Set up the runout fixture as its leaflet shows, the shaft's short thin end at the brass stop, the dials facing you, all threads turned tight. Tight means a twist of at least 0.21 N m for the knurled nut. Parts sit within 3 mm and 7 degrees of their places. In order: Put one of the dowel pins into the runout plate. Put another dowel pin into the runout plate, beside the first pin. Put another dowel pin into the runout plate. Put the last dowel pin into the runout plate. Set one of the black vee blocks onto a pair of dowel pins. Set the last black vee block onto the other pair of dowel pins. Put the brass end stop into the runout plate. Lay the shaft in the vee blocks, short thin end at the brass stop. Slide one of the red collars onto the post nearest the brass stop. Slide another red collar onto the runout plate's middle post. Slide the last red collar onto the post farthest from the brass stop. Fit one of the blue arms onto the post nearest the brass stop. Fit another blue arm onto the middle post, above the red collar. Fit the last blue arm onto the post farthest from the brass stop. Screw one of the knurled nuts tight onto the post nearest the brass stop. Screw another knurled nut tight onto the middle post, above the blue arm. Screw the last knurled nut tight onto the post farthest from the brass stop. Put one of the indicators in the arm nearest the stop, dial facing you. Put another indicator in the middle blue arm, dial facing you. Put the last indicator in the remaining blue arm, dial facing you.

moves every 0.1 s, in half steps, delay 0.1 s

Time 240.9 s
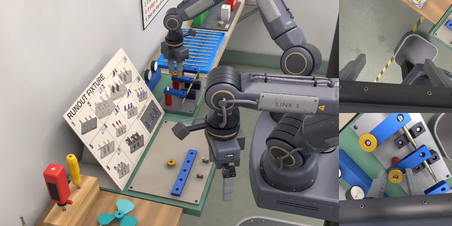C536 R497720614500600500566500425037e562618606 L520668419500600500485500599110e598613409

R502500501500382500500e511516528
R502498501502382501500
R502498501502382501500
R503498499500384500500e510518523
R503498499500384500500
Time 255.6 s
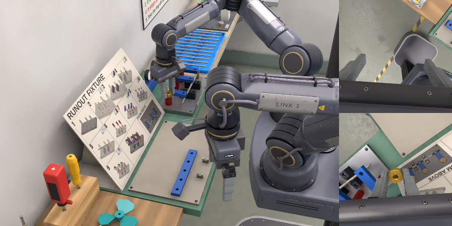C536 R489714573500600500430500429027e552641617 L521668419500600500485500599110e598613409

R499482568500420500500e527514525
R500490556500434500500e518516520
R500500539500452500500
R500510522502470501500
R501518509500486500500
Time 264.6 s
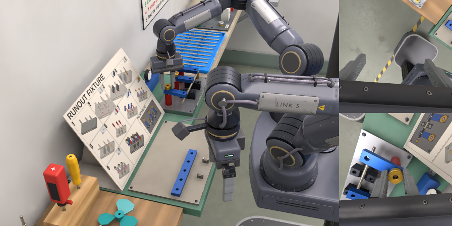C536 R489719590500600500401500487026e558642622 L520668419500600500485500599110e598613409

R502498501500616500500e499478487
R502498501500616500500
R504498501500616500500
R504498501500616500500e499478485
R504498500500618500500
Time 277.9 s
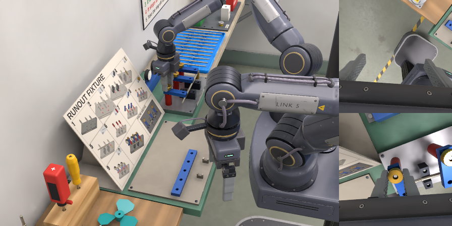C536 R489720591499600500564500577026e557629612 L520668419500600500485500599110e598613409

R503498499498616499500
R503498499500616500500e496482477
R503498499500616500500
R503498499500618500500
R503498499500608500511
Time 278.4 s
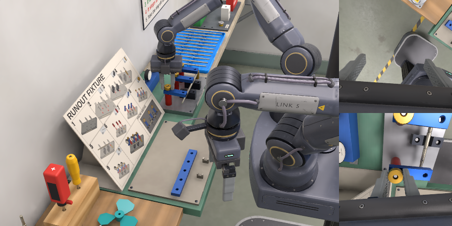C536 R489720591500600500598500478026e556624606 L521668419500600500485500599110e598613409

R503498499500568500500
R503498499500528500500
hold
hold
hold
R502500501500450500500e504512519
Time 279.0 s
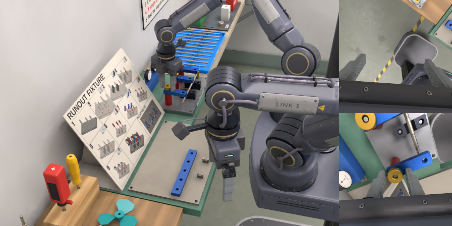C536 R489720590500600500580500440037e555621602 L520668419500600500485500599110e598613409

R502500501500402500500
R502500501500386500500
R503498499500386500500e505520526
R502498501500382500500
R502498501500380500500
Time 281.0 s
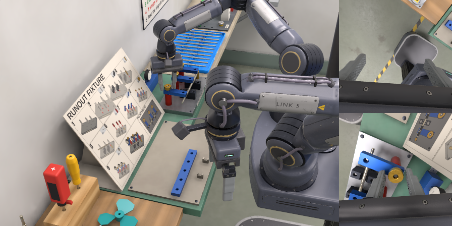C536 R489720591500600500404500471037e558643623 L521668419500600500485500599110e598613409

R502498501500384500500e500524511
R500498500500384500500
R502498501500390500463e499522508
R503498499500430500500
hold
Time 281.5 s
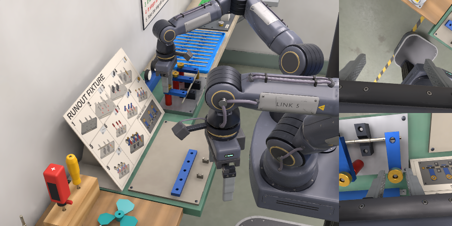C536 R489720591500600500479500402037e558649625 L521668419500600500485500599110e598613409

hold
hold
hold
R502500501499508502500
R502500501499548502500
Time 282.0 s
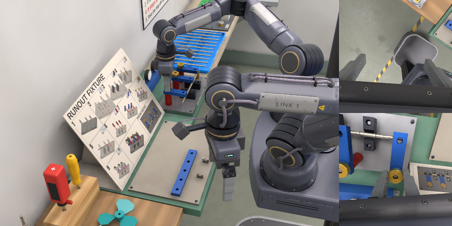C536 R489720591500600500490500401026e558650625 L521668419500600500485500599110e598613409

R502500501500592500500e498484493
R502500501500612500500
R502500501500618500500e499482491
R502500501500618500500
R502500501500616500500
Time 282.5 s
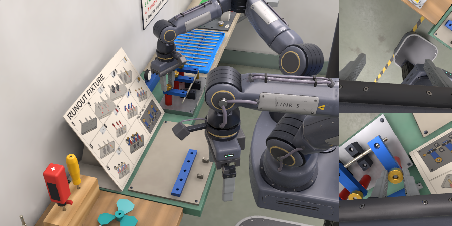C536 R489720590500600500422500437026e558646624 L521668419500600500485500599110e598613409

R502500501500618500500e499480491
R502500501500618500500
R502500501500618500500
R502500501500616500500e501478487
R502500501500616500500
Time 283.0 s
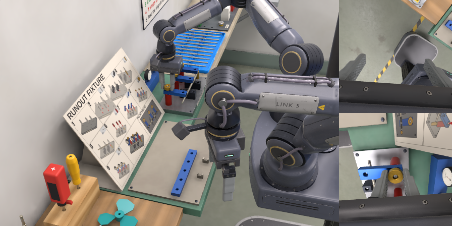C536 R489720590500600500408500540026e558639620 L521668419500600500485500599110e598613409

R504500500500618500500
R504500500500616500500e499478485
R504500500500618500500
R504500500500616500500e498480484
R504500500500618500500
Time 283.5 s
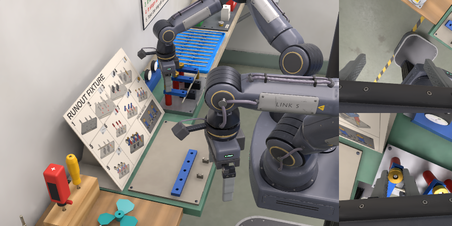C536 R489720591500600500493500600026e557633616 L520668419500600500485500599110e598613409

R504500500500618500500
R503500499500618500500e497480480
R503500499500618500500
R503500499500618500500
R503500499500618500500e495480479
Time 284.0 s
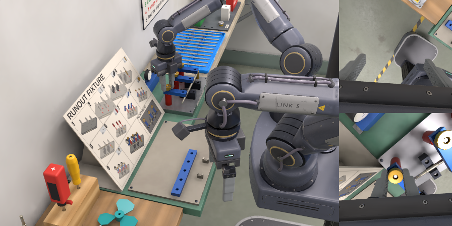C536 R489720591500600500585500552026e556627610 L521668419500600500485500599110e598613409

R503500499500616500500
R503500499500616500500
R503500499500612500500e496484477
R502498501500572500500
hold
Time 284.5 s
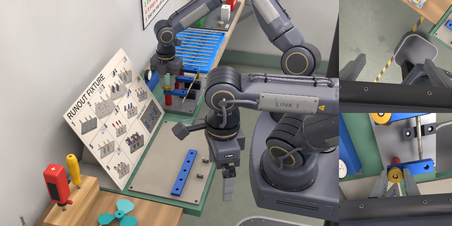C536 R489720590500600500587500451028e555622604 L520668419500600500485500599110e598613409

hold
R503498499
R503498499500504500500
R503498499500520500500
R503498499500534500500
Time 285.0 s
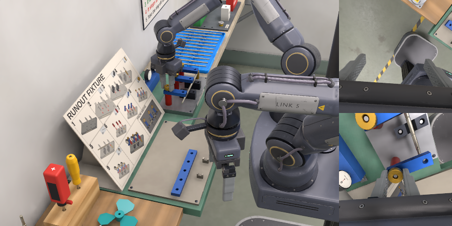C536 R489720590500600500579500439027e555621603 L520668419500600500485500599110e598613409

R504498501500528500500
hold
hold
R503498499500502500510
hold
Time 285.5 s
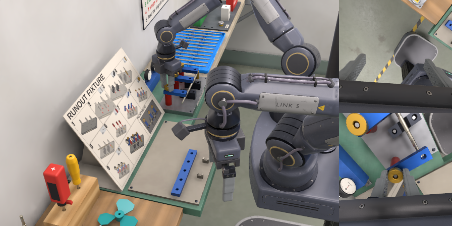C536 R489720591500600500570500428027e555621602 L520668419500600500485500599110e598613409

hold
hold
R502498501
R502486501
R501470503500498500500
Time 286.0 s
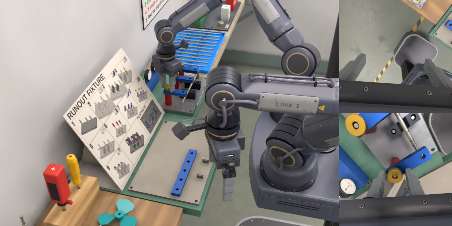C536 R489720590500600500569500428037e555620602 L520668419500600500485500599110e598613409

R498446512500486500500
R494432526500470500517
R486440546500446500500e519504522
R482464564500426500500
R478488577500412500500
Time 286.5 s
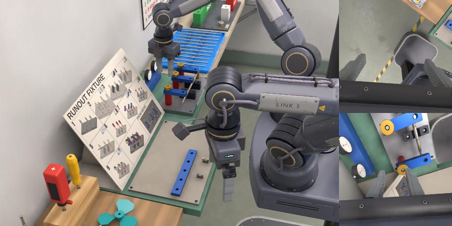C536 R487706598500600500587500451037e559618603 L521668419500600500485500599110e598613409

R475498580500406500500
R475504580500404500500
R476504579500404500500e487550534
R475502580500402500500e483554532
R475502580502404501500e480552524
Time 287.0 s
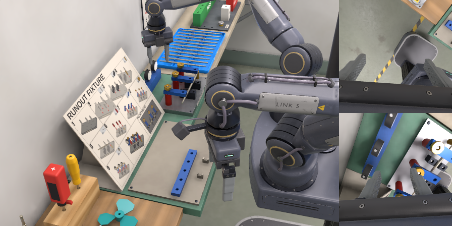C536 R480706619500600500593500537054e557629612 L521668419500600500485500599110e598613409

R477504575501408503500
R479504571500412500500
R482506562500426500500
R487512544502444501500
R492520525502466501500
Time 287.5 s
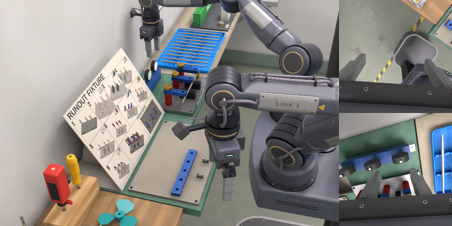C536 R475708639500600499541501591054e550643617 L520668419500600500485500599110e598613409

R496522511502484501500
R500514504
hold
hold
R501498498
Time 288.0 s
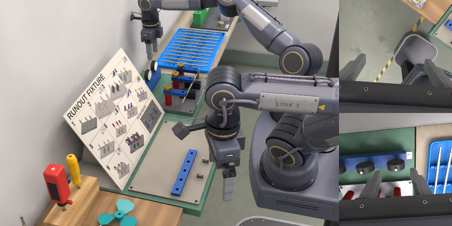C536 R474712641500600500531500595054e548647617 L521668419500600500485500599110e598613409

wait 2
R503508499
R504520500
R504536501498498499500
R504548501
R502546501
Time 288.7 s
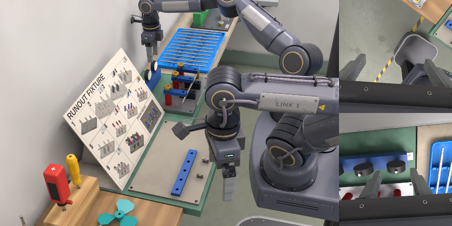C536 R474716641500600500530500595054e548648618 L521668419500600500485500599110e598613409

R503540499
R503528499
R503518499e502514505
R503508499
hold
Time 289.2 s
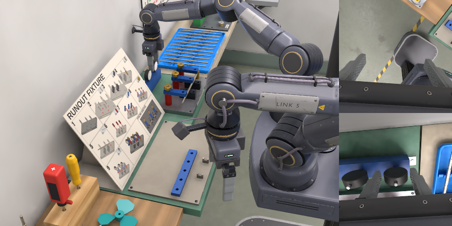C536 R474726641500600500530500595054e548653619 L521668419500600500485500599110e598613409

hold
R500498500500502500460
R500498500500500500460
R503498499500500500460
R503498499
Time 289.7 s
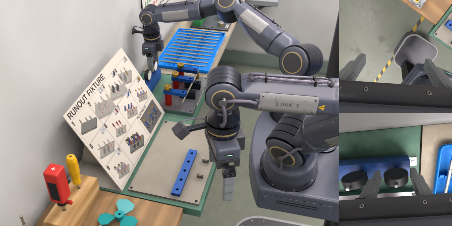C536 R474726641500600499530500595054e548653619 L521668419500600500485500599110e598613409

hold
R500500500500500500460
R500500500500500500490
R503500499500500500490
R503500499499500502490
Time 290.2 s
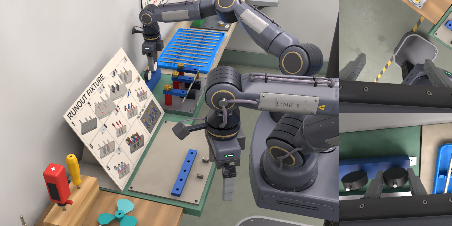C536 R474726641501600500530500595043e548654619 L521668419500600500485500599110e598613409

hold
R502500501500500500500
hold
hold
R501486498
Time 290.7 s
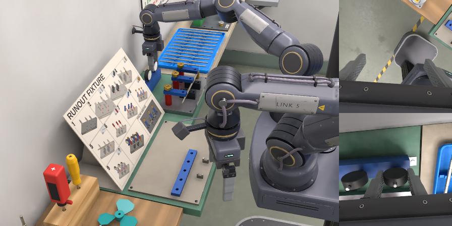C536 R474726641500600499530501595043e548653619 L521668419500600500485500599110e598613409

R503470499
R503442499
R507420498
R525406490
R549412485
